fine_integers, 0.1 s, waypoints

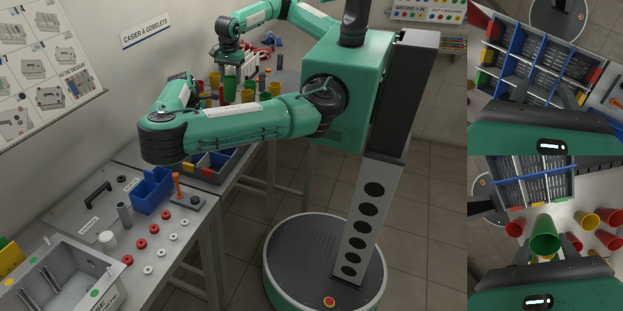R 501 -59 1061, 0 -3 -100, 100 5 0, 57. L 461 209 979, -18 -24 -96, -28 94 -18, 64. Base. Camera -105 993 1618, 40 -68 -61, -88 -48 -4
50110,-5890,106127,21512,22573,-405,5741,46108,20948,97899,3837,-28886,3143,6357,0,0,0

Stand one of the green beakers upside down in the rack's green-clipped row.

50198,-5085,106681,22680,23794,2260,4977,46436,19361,99495,5528,-26955,5017,6357,14,-43,-7
